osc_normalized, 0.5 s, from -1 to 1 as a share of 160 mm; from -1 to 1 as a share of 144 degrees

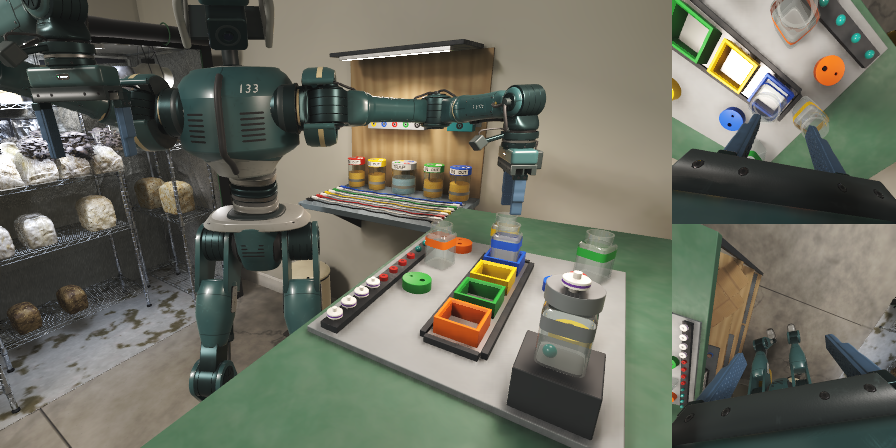R 398 -124 316, 0 0 -100, 0 -100 0, 110. L 198 621 152, 1 0 -100, -99 12 -1, 63. Base. Camera 973 294 390, -94 -6 -34, -5 100 -3

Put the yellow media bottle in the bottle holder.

[0.000, 0.000, 0.000, 0.000, 0.000, 0.000, -1.00, -0.281, 0.099, -0.093, -0.003, -0.001, 0.329, -0.15, 0.000, 0.000, 0.000]
